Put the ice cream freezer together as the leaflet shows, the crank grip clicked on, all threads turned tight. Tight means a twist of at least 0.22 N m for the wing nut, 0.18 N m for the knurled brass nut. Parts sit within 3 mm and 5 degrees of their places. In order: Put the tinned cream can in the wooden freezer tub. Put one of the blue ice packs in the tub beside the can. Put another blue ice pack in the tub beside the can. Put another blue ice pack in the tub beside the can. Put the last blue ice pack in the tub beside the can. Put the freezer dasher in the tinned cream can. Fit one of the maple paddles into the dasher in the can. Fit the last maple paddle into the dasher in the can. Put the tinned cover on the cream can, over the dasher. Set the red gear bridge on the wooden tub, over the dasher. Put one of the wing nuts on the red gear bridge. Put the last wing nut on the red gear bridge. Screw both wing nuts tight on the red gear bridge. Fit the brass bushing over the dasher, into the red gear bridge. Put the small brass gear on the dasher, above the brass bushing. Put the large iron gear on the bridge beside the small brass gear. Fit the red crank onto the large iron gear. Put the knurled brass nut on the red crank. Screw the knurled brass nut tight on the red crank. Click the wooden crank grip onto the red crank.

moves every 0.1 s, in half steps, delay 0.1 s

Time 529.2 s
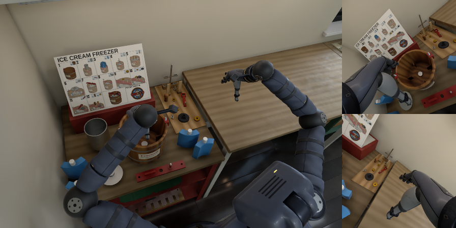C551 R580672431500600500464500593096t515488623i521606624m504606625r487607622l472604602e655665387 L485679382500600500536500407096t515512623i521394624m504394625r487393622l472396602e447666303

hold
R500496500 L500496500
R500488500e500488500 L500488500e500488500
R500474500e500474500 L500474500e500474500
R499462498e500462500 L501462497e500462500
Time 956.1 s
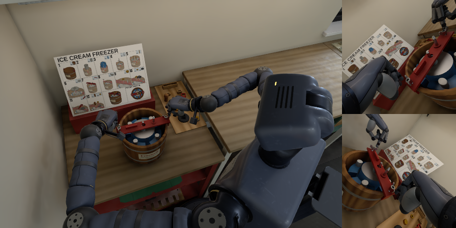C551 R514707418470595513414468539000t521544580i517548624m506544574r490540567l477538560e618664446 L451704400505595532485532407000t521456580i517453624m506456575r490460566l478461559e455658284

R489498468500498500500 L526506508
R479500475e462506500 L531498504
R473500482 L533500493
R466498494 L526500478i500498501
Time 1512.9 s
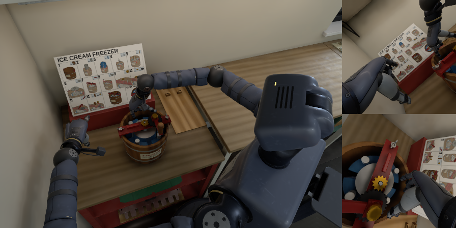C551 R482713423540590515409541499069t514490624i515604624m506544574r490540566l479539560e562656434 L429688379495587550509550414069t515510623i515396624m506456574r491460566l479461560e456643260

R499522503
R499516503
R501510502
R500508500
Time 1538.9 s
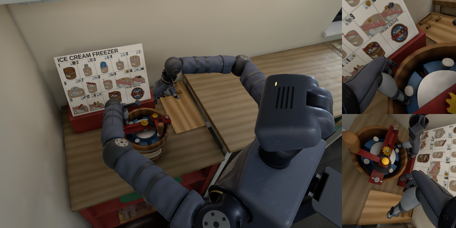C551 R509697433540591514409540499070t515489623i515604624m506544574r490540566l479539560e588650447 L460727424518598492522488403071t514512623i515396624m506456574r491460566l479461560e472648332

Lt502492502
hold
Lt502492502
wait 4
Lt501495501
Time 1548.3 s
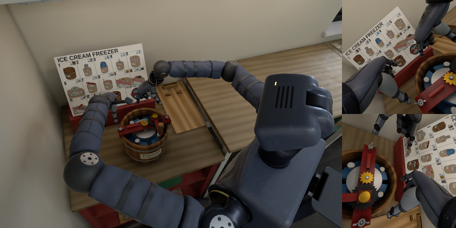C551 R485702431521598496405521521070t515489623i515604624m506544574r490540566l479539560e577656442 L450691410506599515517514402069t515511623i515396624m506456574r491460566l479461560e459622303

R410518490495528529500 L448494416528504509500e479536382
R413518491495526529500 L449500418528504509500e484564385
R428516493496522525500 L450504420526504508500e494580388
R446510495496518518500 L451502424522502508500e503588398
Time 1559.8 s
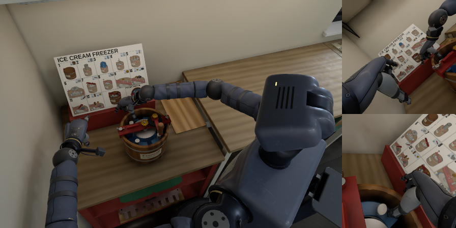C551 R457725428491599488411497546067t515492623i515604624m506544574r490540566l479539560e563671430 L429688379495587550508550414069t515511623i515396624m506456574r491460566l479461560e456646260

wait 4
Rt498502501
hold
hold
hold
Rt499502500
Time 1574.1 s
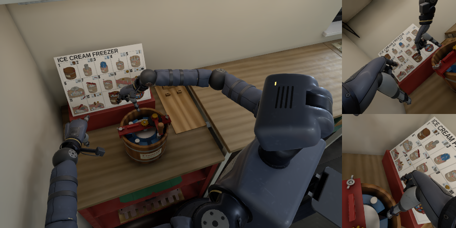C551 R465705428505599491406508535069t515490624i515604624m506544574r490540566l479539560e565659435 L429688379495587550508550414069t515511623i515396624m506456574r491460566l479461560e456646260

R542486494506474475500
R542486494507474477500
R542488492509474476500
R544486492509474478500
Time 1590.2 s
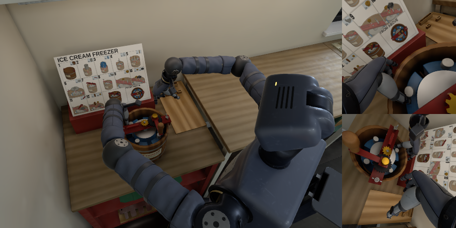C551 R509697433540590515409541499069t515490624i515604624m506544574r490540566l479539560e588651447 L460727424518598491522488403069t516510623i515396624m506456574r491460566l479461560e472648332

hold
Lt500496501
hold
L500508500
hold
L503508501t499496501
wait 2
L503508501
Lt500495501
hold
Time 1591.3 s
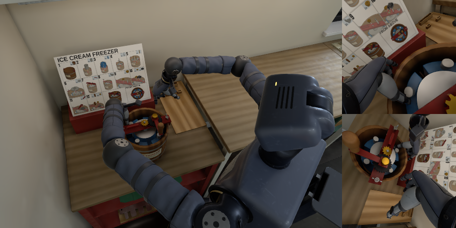C551 R509697433540590515409541499069t515490624i515604624m506544574r490540566l479539560e588651447 L460727424518598491522488403070t514511623i515396624m506456574r491460566l479461560e472648332

hold
hold
hold
Lt501496501
hold
hold
hold
hold
hold
Lt502496501
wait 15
L503508503
hold
hold
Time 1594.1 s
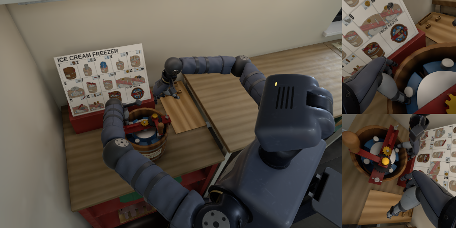C551 R509697433540590515409541499069t515490624i515604624m506544574r490540566l479539560e588651447 L460727424517598491522487403069t515511623i515396624m506456574r491460566l479461560e472648332

L503508503
hold
hold
Lt502495501
hold
L503508503
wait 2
L503508503
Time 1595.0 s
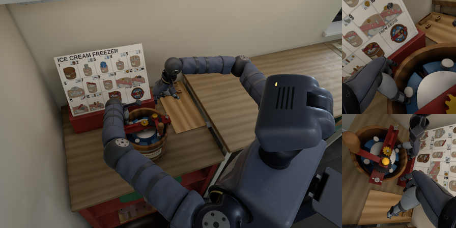C551 R509697433540590515409541499069t515490624i515604624m506544574r490540566l479539560e588651447 L460727424518598491521487403069t515510623i515396624m506456574r491460566l479461560e472648333

hold
hold
hold
Lt503496500
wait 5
Lt501496501
hold
hold
hold
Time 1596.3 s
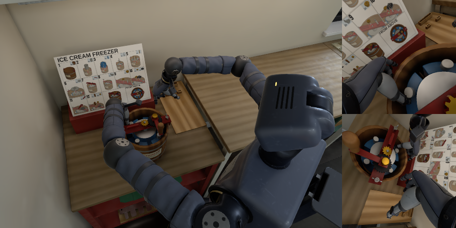C551 R509697433540590515409541499069t515490624i515604624m506544574r490540566l479539560e588651447 L460727424517598491522487403069t516511622i515396624m506456574r491460566l479461560e473648333

hold
hold
hold
Lt501496501
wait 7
Lt500496501
L500506500
L499504498
hold
L499502498
L499502496
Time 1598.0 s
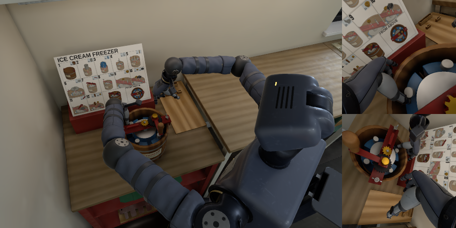C551 R509697433540590515409541499069t515490624i515604624m506544574r490540566l479539560e588651447 L460727424518598491522488403069t516510623i515396624m506456574r491460566l479461560e472648332

L499500496
L497498499
L497496499
L497494497t499498500
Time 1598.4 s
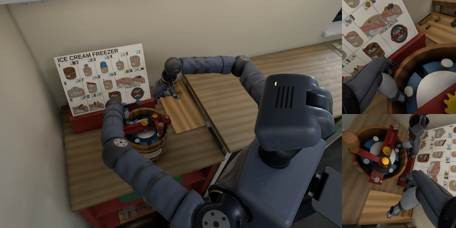C551 R509697433540590515409541499069t515490624i515604624m506544574r490540566l479539560e588651447 L460726424517598492522488403067t516508623i515396624m506456574r491460566l479461560e471647332

L496488495t499499500
L496482495t500503500
L496474495t500504500
L496468495
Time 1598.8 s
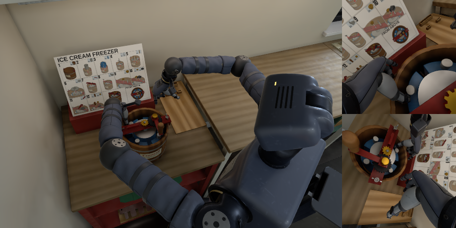C551 R509697433540590515409541499069t515490624i515604624m506544574r490540566l479539560e588651447 L459723423517598492522488403067t515508623i515396624m506456574r491460566l479461560e470645330

L497464497
L497464499
L502466499e499472496
L500464500
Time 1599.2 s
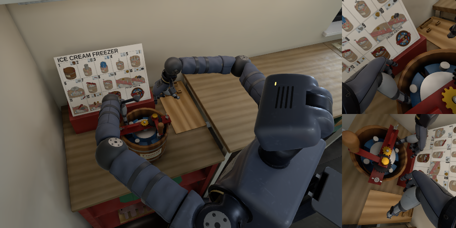C551 R509697433540590515409541499069t515490624i515604624m506544574r490540566l479539560e588651447 L459717422517598492522488403069t515510623i515396624m506456574r491460566l479461560e469641329

L503466501
L500470500
L500482500
hold
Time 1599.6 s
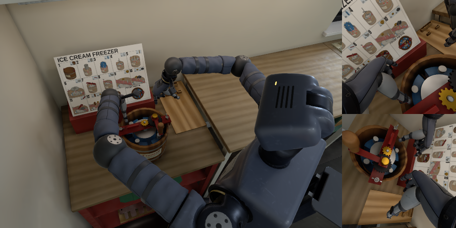C551 R509697433540590515409541499069t515490624i515604624m506544574r490540566l479539560e588650447 L459709423517598492522488403069t515510623i515396624m506456574r491460566l479461560e469636328

hold
L500500500
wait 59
R489498499499500509500 L494480487507502502500
R479494501499500517500 L485458475513502506500
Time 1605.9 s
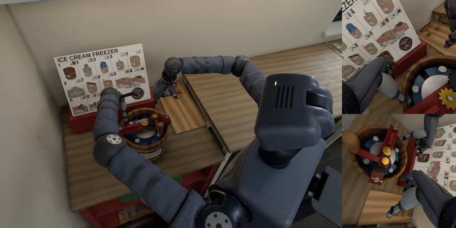C551 R508697433538591514408538499069t515490624i515604624m506544574r490540566l479539560e589651447 L458708422517598494521490403069t515510623i515396624m506456574r491460566l479461560e467635326

R476494498500500519500 L476434462520504510500e468444431
R478494497499500517500 L475426451525506511500e467442416
R489496498499500511500 L469428445527504512500
L465442440527504512500
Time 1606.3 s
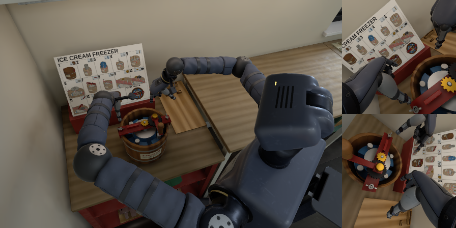C551 R503696433528595514404528499069t515490624i515604624m506544574r490540566l479539560e590652447 L453695414510599508519506402069t515510623i515396624m506456574r491460566l479461560e462625314

L457464430525504511500
L450486420524504509500
R498500501 L447498417526504508500e479536387
L447502417528504509500
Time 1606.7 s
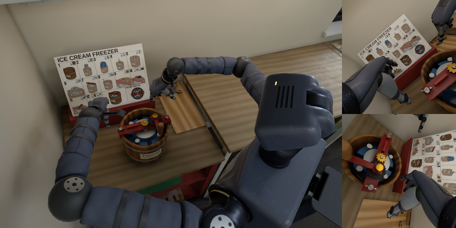C551 R503696433527595514404527499069t515490624i515604624m506544574r490540566l479539560e590652447 L443688400502596527515526405069t515510623i515396624m506456574r491460566l479461560e456623291

L449504418528504509500
L450504420524504509500
L459502434520502508500
L471502453515502506500
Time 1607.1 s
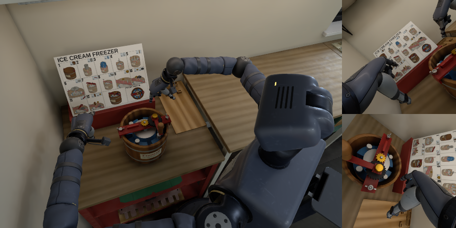C551 R503696433527595514404527499069t515490624i515604624m506544574r490540566l479539560e590652447 L431688382496588547510547412069t515510623i515396624m506456574r491460566l479461560e455642263

L486502477
L494500496503500501500
hold
L501500502
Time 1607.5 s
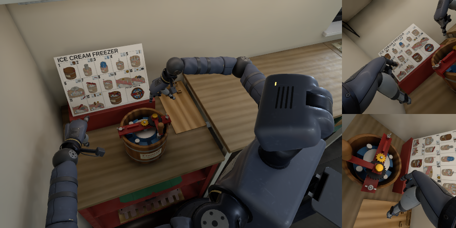C551 R503696433527595514404527499069t515490624i515604624m506544574r490540566l479539560e590652447 L429688379495587550509550414069t515510623i515396624m506456574r491460566l479461560e456647260

hold
hold
hold
hold
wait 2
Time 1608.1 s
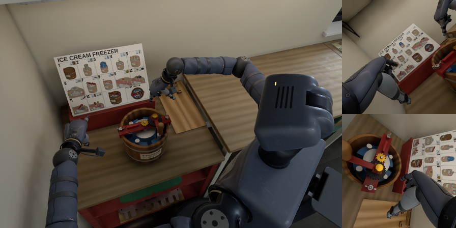C551 R503696433527595514404527499069t515490624i515604624m506544574r490540566l479539560e590652447 L429688379495587550509550414069t515510623i515396624m506456574r491460566l479461560e456647260

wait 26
R503500497
R519498487496506508500e530496507
R537496477494514515500
R549494469492518520500
R554496465491520522500
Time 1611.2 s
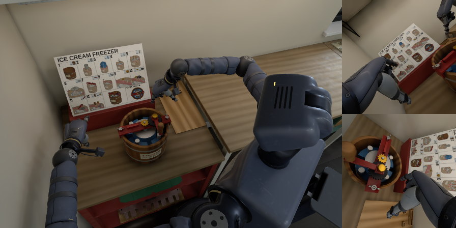C551 R507696431523597511403522503069t515490624i515604624m506544574r490540566l479539560e596652448 L429689379495587550509550414069t515510623i515396624m506456574r491460566l479461560e456647260

R554496465492520522500
R551498464492520522500
R543504458491522522500
R533512455489522523500
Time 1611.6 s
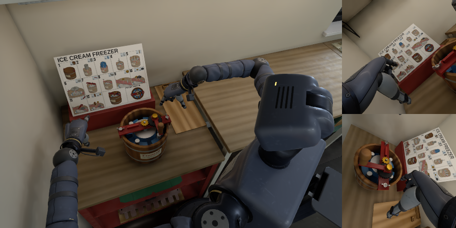C551 R518695422505600502402504519069t515490624i515604624m506544574r490540566l479539560e615655448 L429688379495587550509550414069t515510623i515396624m506456574r491460566l479461560e456647260

R518522452491520522500
R505530452492518520500
R496536451491518518500
R492536450491518518500
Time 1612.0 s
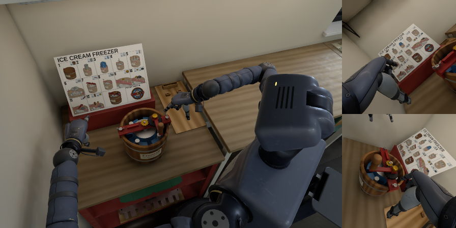C551 R521700411489599496406491534069t515490624i515604624m506544574r490540566l479539560e619662446 L429688379495587550509550414069t515510623i515396624m506456574r491460566l479461560e456647260

R492536450494518519500
R494536451494518519500
R494532458493516517500e483548482
R494526464494512515500
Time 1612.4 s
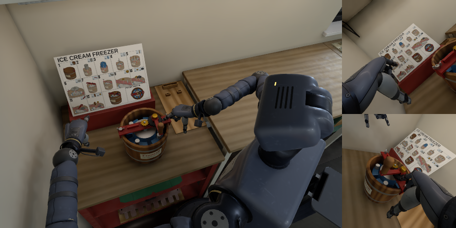C551 R519707402476597494413482545069t515490624i515604624m506544574r490540566l479539560e616671444 L429688379495587550509550414069t515510623i515396624m506456574r491460566l479461560e456647260

R497516478
R499506492499502503500
hold
hold
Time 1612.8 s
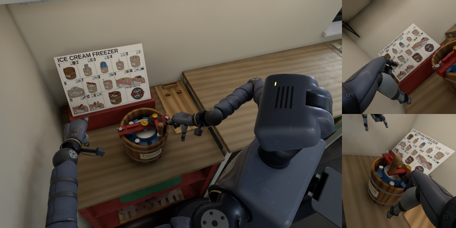C551 R518711396469595493417477550069t515490624i515604624m506544574r490540566l479539560e614676441 L429688379495587550509550414069t515510623i515396624m506456574r491460566l479461560e456647260

hold
hold
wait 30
R501516502502500499500
R501530504
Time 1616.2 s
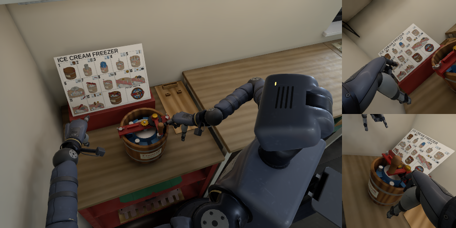C551 R518711397469595493417477550069t515490624i515604624m506544574r490540566l479539560e614676441 L429688379495587550509550414069t515510623i515396624m506456574r491460566l479461560e456647260

R501538504
R501538504
R501538502
R500538500
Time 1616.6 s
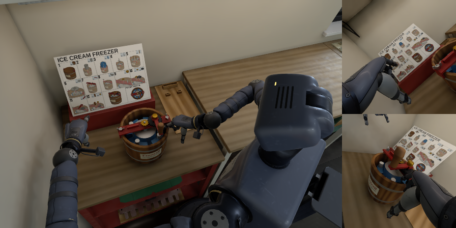C551 R518719398470595493417477550069t515490624i515604624m506544574r490540566l479539560e617680439 L429688379495587550509550414069t515510623i515396624m506456574r491460566l479461560e456647260

R500536500e500508494
R500530500
R500530500i500497501
R498528501
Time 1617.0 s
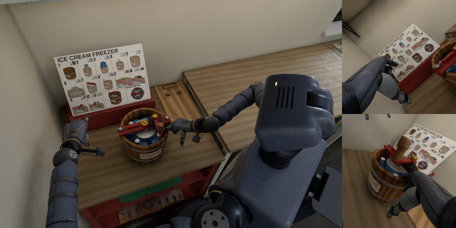C551 R518724397468595494417475550071t515490624i516608623m506543573r490540566l479539560e617681439 L429688379495587550509550414069t515510623i515396624m506456574r491460566l479461560e456647260

R498524501i499491503
R501522502i498489504
R501522502i498488504m499502502
R503524501i497486504
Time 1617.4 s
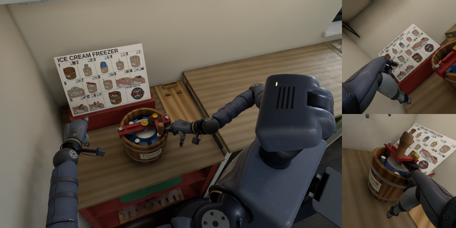C551 R517726398467594495417474550072t515490624i517612621m507542572r490540566l479539560e618682438 L429688379495587550509550414069t515510623i515396624m506456574r491460566l479461560e456647260

Ri497484505m499502503
Ri497484505
R502522499i496484505
R501522497i496481505m499503503
R501522496i496478506
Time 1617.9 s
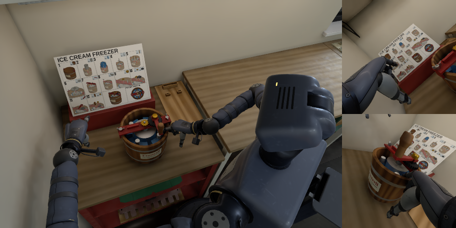C551 R517727398467594495418473550072t515490624i517612621m506541572r490540566l479539560e618682438 L429688379495587550509550414069t515510623i515396624m506456574r491460566l479461560e456647260

Ri496478506m499504504
R501522496i496479505
Ri495477505m499504505
hold
Rm499505506
Ri495481504
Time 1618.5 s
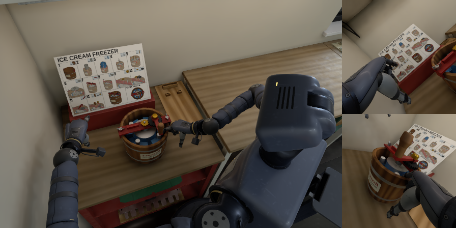C551 R517726398467594495418473550070t515490624i516608623m507541572r490540566l479539560e617683438 L429688379495587550509550414069t515510623i515396624m506456574r491460566l479461560e456647260

Ri495483504m499506506
Rm499506507
Ri495482504m499507507
Ri495480504
Rm499507507
Ri495481504m498508508
hold
Rm498508508
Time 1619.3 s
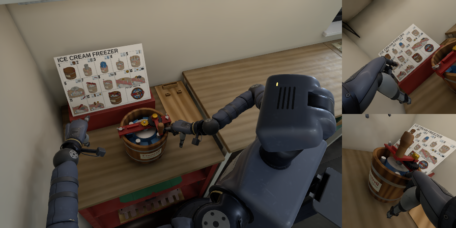C551 R517727397467594495418474551071t515490624i516608622m506543573r490540566l479539560e617683438 L429688379495587550509550414069t515510623i515396624m506456574r491460566l479461560e456647260

Rm499508508
Rm499509508
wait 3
Ri494480505
Rm498509508
hold
hold
R497514499m499509509
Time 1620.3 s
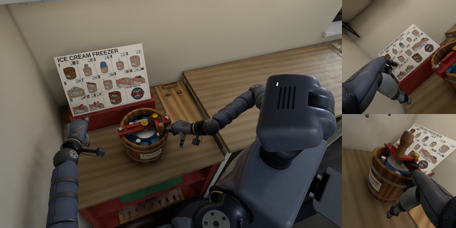C551 R518727397467594495418474551073t515490624i516612621m506543574r490540566l479539560e617683438 L429688379495587550509550414069t515510623i515396624m506456574r491460566l479461560e456647260

R497510499
R498506501
R499502503
R499498503i493477506
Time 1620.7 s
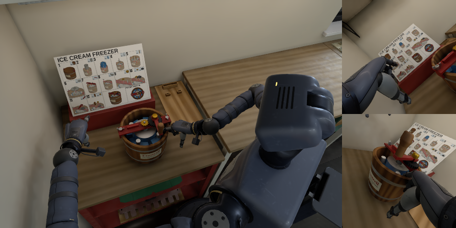C551 R518727397468595494418475551073t515490624i516612621m506543574r490540566l479539560e617683438 L429688379495587550509550414069t515510623i515396624m506456574r491460566l479461560e456647260

R499492503m499510508
R501484502499500498500
R501476502i493476506
R501470502
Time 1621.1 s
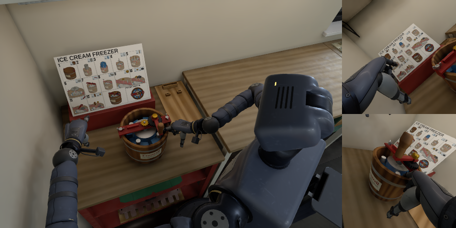C551 R518725397470595494417477551073t515490624i515611621m506543574r490540566l479539560e617682438 L429688379495587550509550414069t515510623i515396624m506456574r491460566l479461560e456647260

R498466501
R502474499m500499499 L500502500
R504472499i499492501m501493494
R504470499i499496500m501493493e492484509
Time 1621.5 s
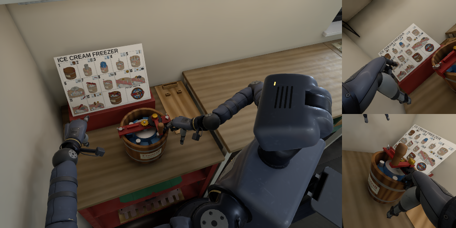C551 R518719397470595494417477551068t515490624i511594626m505552582r490540566l479539560e616680440 L428688379495587550509550414069t515510623i515396624m506456574r491460566l479461560e456647260

R504468499i500499500m501495495
R500468500i500501500
R498474501i503510499m500499499
R500486500i503511498
